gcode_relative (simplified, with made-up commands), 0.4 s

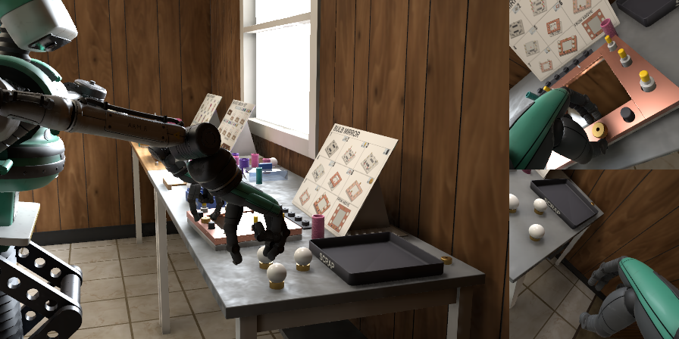R 439 -368 913, 0 0 -100, 99 17 0, 43, tips 15 18 124, 24 76 126, 6 76 125, -10 40 66, -21 39 60. L 480 223 817, 0 -2 -100, -100 -10 0, 31, tips 15 -24 125, 24 -69 125, 6 -70 125, -10 -40 66, -21 -39 59. Base. Camera 189 -1207 1222, 28 94 -19, 96 -29 -1

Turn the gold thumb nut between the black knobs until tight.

T1 G91 G1 X0.0 Y0.0 Z0.0 A0.0 B0.0 C0.0 S43.2
T2 G91 G1 X-0.7 Y1.0 Z-2.2 A-0.5 B0.1 C46.2 S31.1
